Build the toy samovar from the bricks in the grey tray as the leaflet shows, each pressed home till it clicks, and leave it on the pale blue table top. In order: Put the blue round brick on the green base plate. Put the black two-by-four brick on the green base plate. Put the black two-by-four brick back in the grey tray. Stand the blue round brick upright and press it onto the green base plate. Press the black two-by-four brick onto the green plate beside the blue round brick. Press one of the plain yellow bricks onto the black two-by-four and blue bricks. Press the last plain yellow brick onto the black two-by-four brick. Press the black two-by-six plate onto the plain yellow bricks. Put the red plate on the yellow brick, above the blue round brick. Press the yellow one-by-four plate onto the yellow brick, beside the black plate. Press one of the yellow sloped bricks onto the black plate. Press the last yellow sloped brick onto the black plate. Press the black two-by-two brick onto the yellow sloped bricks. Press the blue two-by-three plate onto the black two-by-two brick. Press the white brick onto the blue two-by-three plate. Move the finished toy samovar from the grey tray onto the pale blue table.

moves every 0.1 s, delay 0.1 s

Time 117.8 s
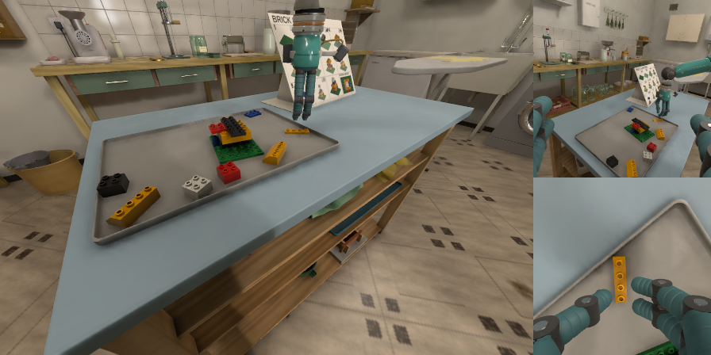C538 R519535358500600500496500400018t500482645i512517647m488517646e586453333 L419462245531507595595496469126t500575645i512426647m488426647e411512139 E454538

R499503500t500505500i500495500
R500505500i500495500m500495500
R500507500t500505500i500495500m500495500
R500507500t500505500i500495500m500495500
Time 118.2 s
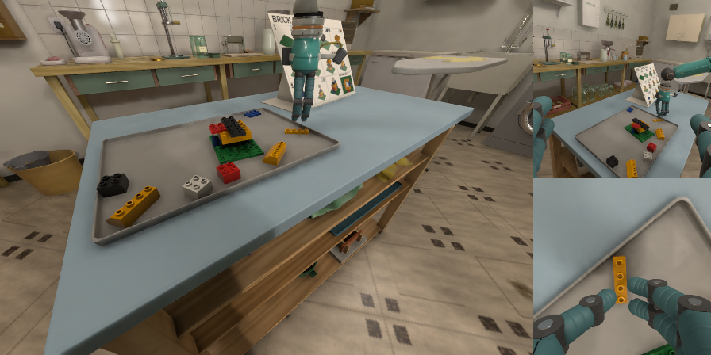C538 R518536358500600500496500400009t500486645i512512647m488513646e586454333 L419462245531507595595496469126t500575645i512426647m488426647e411512139 E454538

R499507501t500505500i500495500m500495500
R500507501t500505500i500494500m500495500
R500508500499500500500t500505500m500495500
R500508500t500503499i500497499m500498499
